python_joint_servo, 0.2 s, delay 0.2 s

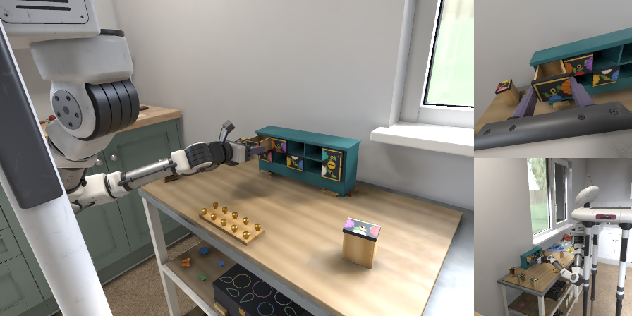R joints -112 51 121 137 15 -38 -57, 707 90 135, 99 0 -17, 0 -100 0, 59. Torso joints 650. Base. Camera 99 -490 427, 63 69 -36, 71 -70 -8
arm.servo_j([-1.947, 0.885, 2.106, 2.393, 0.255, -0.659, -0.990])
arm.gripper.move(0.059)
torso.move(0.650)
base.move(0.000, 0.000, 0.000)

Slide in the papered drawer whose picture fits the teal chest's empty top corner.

arm.servo_j([-1.867, 0.857, 2.039, 2.347, 0.231, -0.686, -0.977])
arm.gripper.move(0.044)
